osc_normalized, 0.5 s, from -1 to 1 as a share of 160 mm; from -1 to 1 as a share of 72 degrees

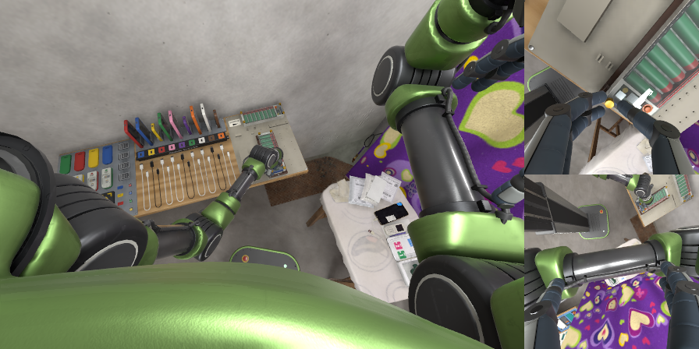R 271 -207 1622, 0 0 -100, 100 0 0, 126, tips 0 -75 146, 12 74 147, -12 74 147. L 525 36 903, 0 0 -100, 86 -51 1, 15, tips 0 16 146, 12 -15 147, -12 -16 147. Base. Head 10 66. Camera 94 10 1814, 40 7 -91, 17 -99 0

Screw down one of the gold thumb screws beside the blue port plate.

[0.000, 0.000, 0.000, 0.000, 0.000, 0.000, -1.00, 0.000, 0.000, 0.000, 0.000, 0.000, 0.000, 0.000, 0.000, 0.000, -0.001, -0.003, -0.013, 0.006, 0.008, 0.001, 0.98, 0.000, -0.039, -0.002, 0.000, 0.046, -0.005, 0.000, 0.050, -0.001, 0.000, 0.000, 0.000, 0.000, 0.000]
